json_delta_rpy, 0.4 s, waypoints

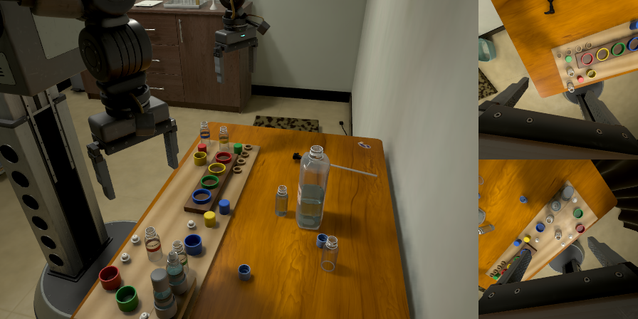R 486 -320 244, 0 0 -100, -48 -88 0, 110. L 486 190 244, 0 0 -100, -48 -88 0, 110. Base. Camera 794 -728 590, -26 79 -55, 95 31 -2

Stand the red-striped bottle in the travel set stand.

{"right": {"position": {"x": 0.2, "y": -0.1, "z": -17.6}}, "left": {"position": {"x": -0.5, "y": 0.1, "z": -16.8}}}
